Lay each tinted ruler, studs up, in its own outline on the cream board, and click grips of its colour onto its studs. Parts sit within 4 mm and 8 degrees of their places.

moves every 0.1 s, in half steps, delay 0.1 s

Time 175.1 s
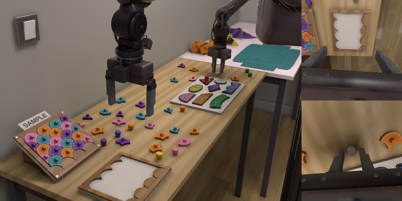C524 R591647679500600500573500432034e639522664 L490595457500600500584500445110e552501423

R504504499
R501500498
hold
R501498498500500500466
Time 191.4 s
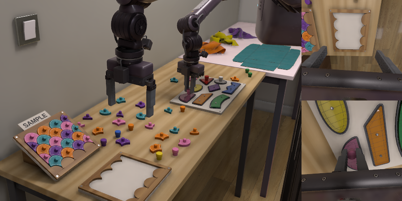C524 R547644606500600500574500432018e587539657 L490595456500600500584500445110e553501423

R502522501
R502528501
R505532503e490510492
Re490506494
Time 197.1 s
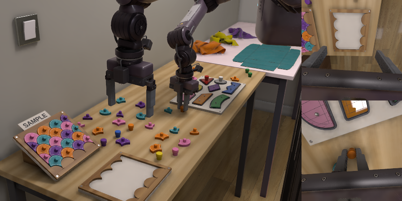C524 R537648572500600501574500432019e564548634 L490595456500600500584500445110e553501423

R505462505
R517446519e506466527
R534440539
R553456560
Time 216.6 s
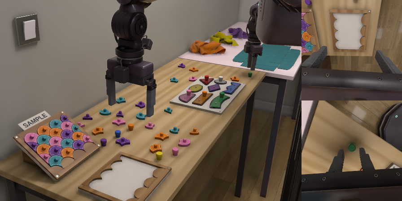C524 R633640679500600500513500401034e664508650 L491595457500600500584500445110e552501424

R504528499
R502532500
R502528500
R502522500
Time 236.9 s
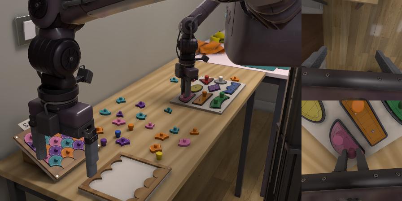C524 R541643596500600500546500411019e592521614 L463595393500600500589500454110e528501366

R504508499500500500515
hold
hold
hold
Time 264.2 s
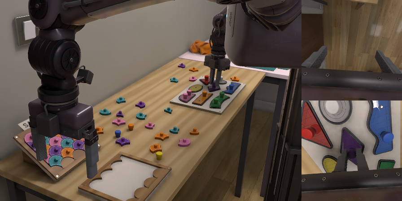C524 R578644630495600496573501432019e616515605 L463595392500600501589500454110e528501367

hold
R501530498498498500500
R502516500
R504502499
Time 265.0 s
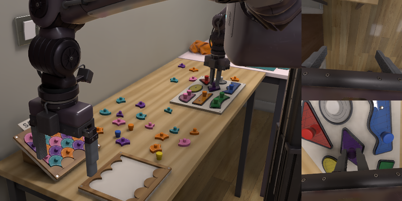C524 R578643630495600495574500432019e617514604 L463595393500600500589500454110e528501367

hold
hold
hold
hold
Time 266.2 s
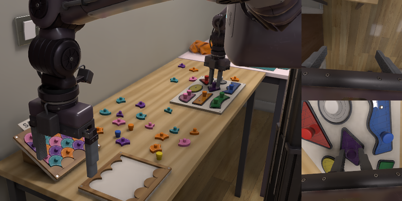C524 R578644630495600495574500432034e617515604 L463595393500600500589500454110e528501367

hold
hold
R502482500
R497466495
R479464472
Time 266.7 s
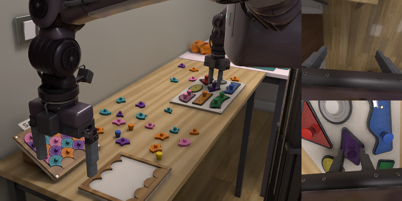C524 R578642630495600495574500432034e619513603 L463595393500600500589500454110e528501367

R455470447
R439482432
R433494425502500500500
R429498424e475522518
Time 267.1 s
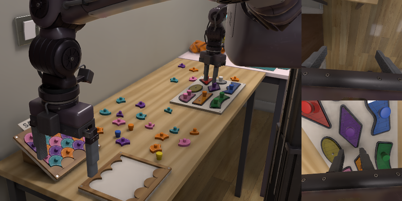C524 R567636618495600495574500432034e618513603 L463595393500600500589500454110e528501367

R431498424501500498500
R431498424
R430500422
R428500422502500500500
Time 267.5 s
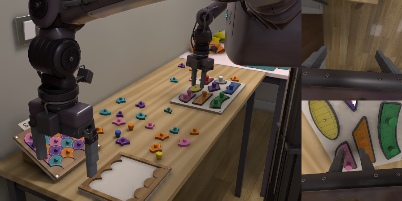C524 R549636599497600496574500432034e608517609 L463595393500600500589500454110e528501367

R431498424
R431498424
R431500424501500498500
R431500424
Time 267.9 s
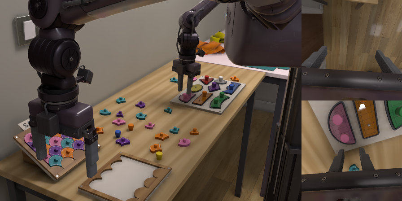C524 R536636584497600498574500432034e587522615 L463595393500600500589500454110e528501366

R431498424
R431498424501500498500e371516491
R431498424e370514479
R431498424e377514465
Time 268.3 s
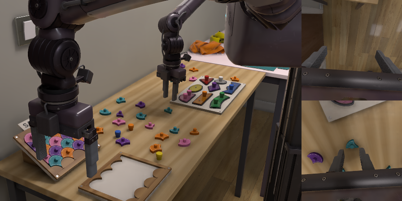C524 R517636565499600499574500432034e559526613 L463595393500600500589500454110e528501366

R433500423
R431498424502500500500
R431498424
R431500426
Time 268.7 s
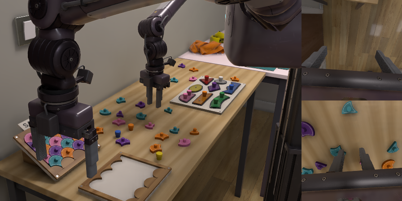C524 R504636550500600500574500433034e536530603 L463595393500600500589500454110e528501366

R436502429
R446506437
R458508450e451508448
R470510470
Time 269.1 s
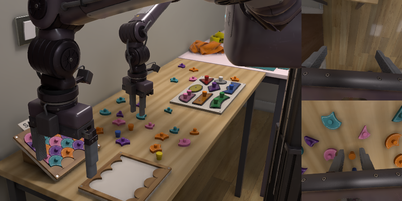C524 R490638535500600500574500432034e522533590 L463595393500600500589500454110e529501366

R484512485
R497508495
hold
hold
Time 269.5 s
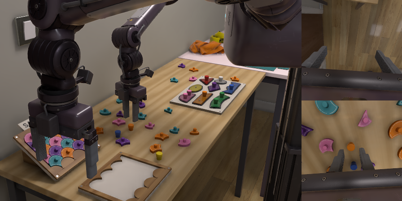C524 R487639532500600500574500432034e520534587 L463595393500600500589500454110e529501366

hold
hold
hold
R501500504
R503500505
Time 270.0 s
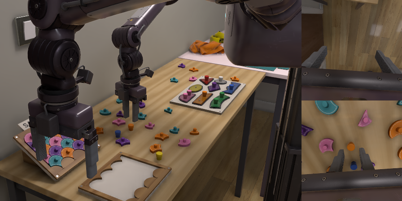C524 R487640532500600500574500433034e520534587 L463595393500600500589500454110e528501366

hold
hold
hold
R500514502
R501528504
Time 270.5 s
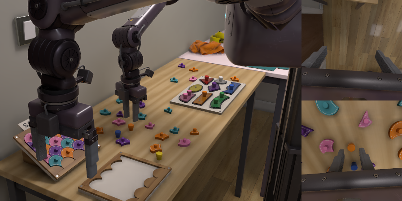C524 R487640532500600500574500432034e520534587 L463595393500600500589500454110e528501366

R503532503
R502528501
R502522500
R500514502
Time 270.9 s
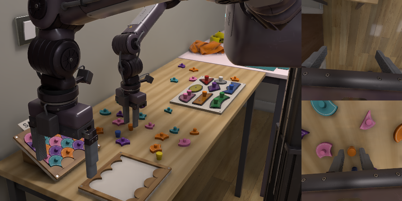C524 R487647532500600500574500432034e520538586 L463595393500600500589500454110e528501366

R502506501
hold
R502498501500500500466
hold
hold
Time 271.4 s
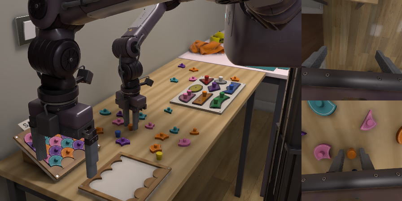C524 R487648532500600500574500432034e520538585 L463595393500600500589500454110e528501366

hold
hold
hold
hold
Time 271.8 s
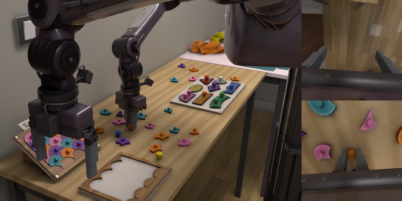C524 R487648532500600500574500432018e520538585 L463595393500600500589500454110e528501366

hold
R502484501
R505466503
R515448513
R531442528e523464538
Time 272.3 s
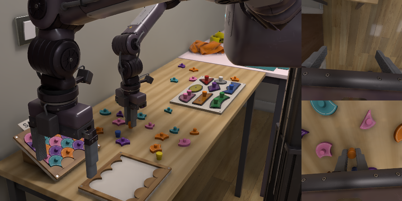C524 R487643533500600500574500432018e521535589 L463595393500600500589500454110e529501366

R554454545e541466552
R571474557e557476559
R579490564
R579498564
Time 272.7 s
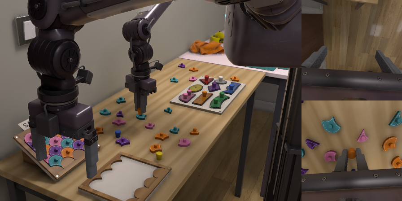C524 R499635543500600500574500432018e534529601 L463595393500600500589500454110e528501366

R579500564
R579500564
R580500563
R579500564
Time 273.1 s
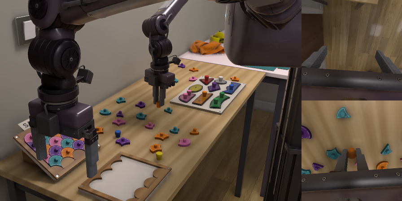C524 R519635559500600500574500432018e555527612 L463595393500600500589500454110e528501366

R579500564
R579500564
R579500564
R579500564
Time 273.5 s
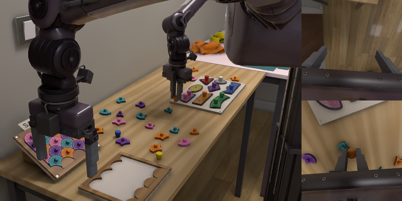C524 R534635571500600500574500433018e582523615 L463595393500600500589500454110e528501366

R576500562e618480485
R573502559
R563502549
R553502541
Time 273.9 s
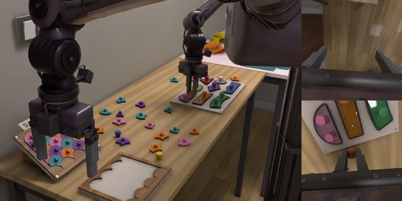C524 R550635584500600500574500432018e605519610 L463595393500600500589500454110e528501366

R533504529
R520506516
R510504506
R505500503
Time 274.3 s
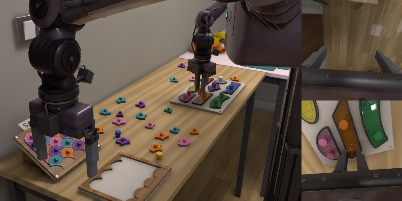C524 R556636590500600500574500433018e610517608 L463595393500600500589500454110e528501367

hold
hold
hold
hold
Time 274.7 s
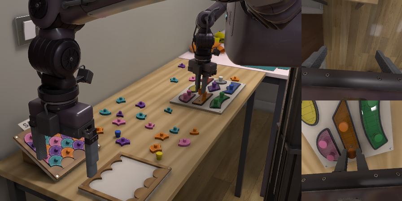C524 R557636590500600500574500432018e610516608 L463595393500600500589500454110e528501366

R501500498
R501500496
hold
hold
hold
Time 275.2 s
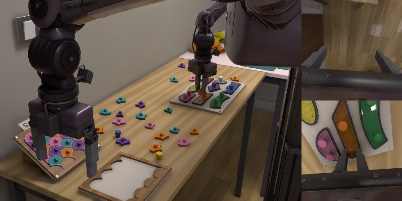C524 R556636590500600500574500432018e610517608 L463595393500600500589500454110e528501366

R500514502
R500528502
R500528502
R500522502e470500511
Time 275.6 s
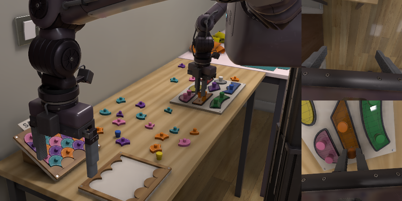C524 R556641590500600500574500432018e605518610 L463595393500600500589500454110e528501366

R502518500e470498511
R503514497e479500507
R502514500e479502507
R502520500e471504509
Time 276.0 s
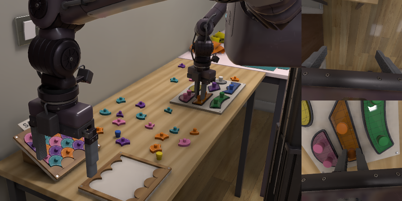C524 R556644590500600500574500432018e601517612 L463595393500600500589500454110e528501367

R502526501e467506510
R502530501
R502532501
R502530501
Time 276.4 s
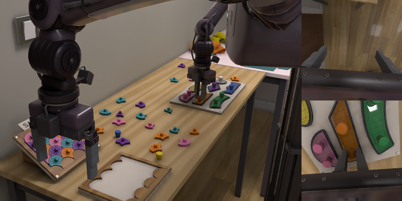C524 R556644590500600501574501432018e599517612 L463595392500600501589500454110e528501367

R502516501
R502502501
R502496501
R502492500
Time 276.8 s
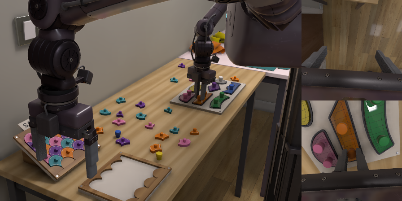C524 R556644590500600500574500433018e600516612 L463595393500600500589500454110e528501367

hold
hold
hold
hold
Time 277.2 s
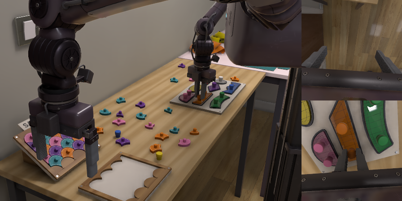C524 R556643590500600500574500432018e601516612 L463595393500600500589500454110e528501366

R502504501
R502508500500500500516
hold
hold
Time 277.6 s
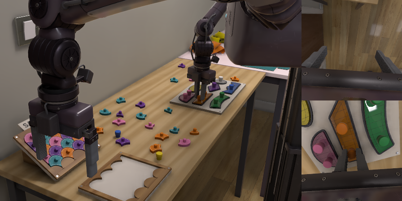C524 R556644590500600500574500432018e600516612 L463595393500600500589500454110e528501366

hold
hold
hold
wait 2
R502482500
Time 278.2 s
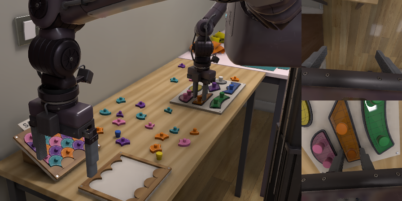C524 R556644590500600500574500432034e600516612 L463595393500600500589500454110e528501366

R501466494
R487464464500498500500
R472472433500494500500
R461484413500490500500
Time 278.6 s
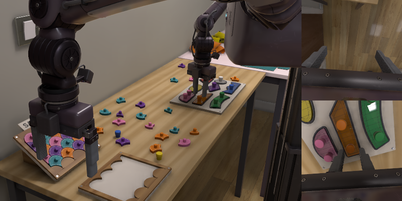C524 R554638584500600500575500433034e600516612 L463595393500600500589500454110e528501366

R459494405500490500500
R459498403500492500500
R459500403500492500500
R460500400500490500500
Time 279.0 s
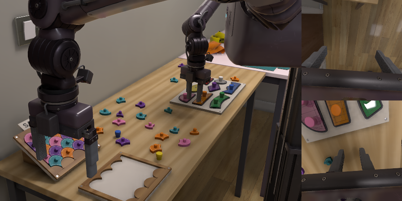C524 R545636564500600500579500439034e577526615 L463595393500600500589500454110e528501366

R460498400500490500500
R460498400498490500500e359548457
R460500400498492500500
R461500402500492500500
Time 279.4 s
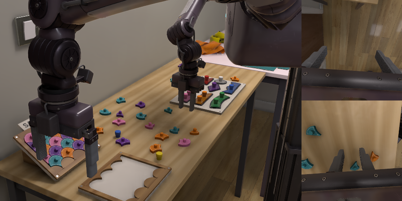C524 R535636542500600500584500445034e546537607 L463595393500600500589500454110e528501366

R461500402500490500500
R460498400500490500500
R460498400500490500500e403512401
R463498402498490500500e410490396
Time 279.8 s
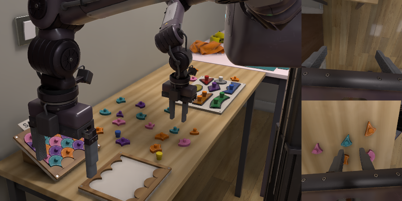C524 R526636520500600500587500451034e523544587 L463595393500600500589500454110e528501366

R461500402498490500500e421480391
R461500404500492500500e439488395
R462502408500492500500e459502405
R467504421498492500500e476508422
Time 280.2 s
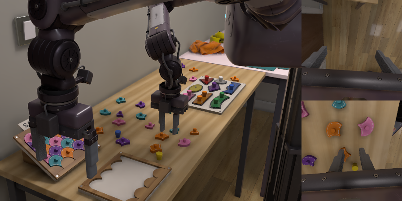C524 R517637498500600500590500457034e509542564 L463595392500600500589500454110e528501366

R475508438499492502500
R484510459
R493512477
R498508492
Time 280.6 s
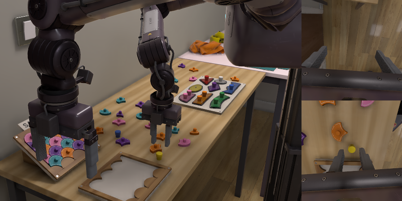C524 R511639485500600500592500461034e507544554 L463595393500600500589500454110e528501366

R500502500
hold
hold
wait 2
R503498503
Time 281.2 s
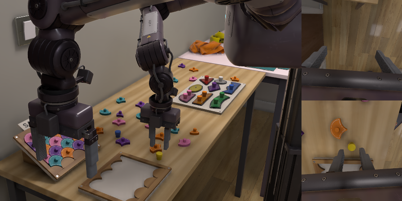C524 R511640485500600500592500461034e507544554 L463595393500600500589500454110e528501366

hold
hold
hold
R503514503
R503530503
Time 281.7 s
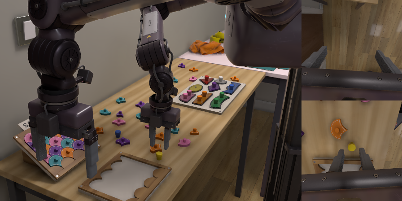C524 R511640485499600500592500461034e507545554 L463595393500600500589500454110e528501366

R502534501
R502530501
R502522501500498500500
R502514501
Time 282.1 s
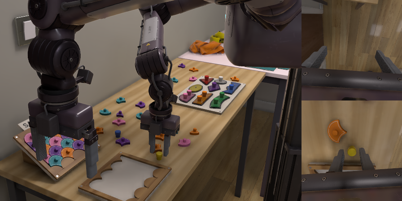C524 R511647485500600500592500461034e508548553 L463595393500600500589500454110e528501366

R502506501500500500500
hold
R502498501
R502498501500500500466
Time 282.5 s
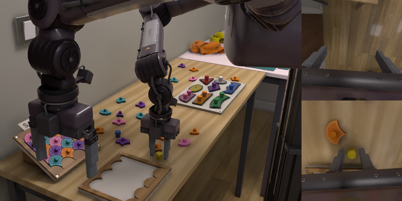C524 R511648485500600500592500462034e509549553 L463595393500600500589500454110e528501366

hold
hold
hold
hold
hold
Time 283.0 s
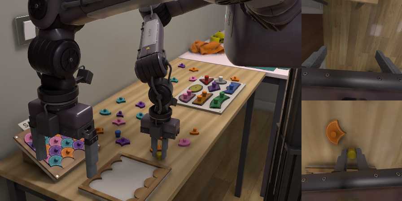C524 R511648485500600500592500462019e509549552 L463595393500600500589500454110e528501366

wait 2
R500480502
R503460505
R510446526e494468528
R518442551e494450546
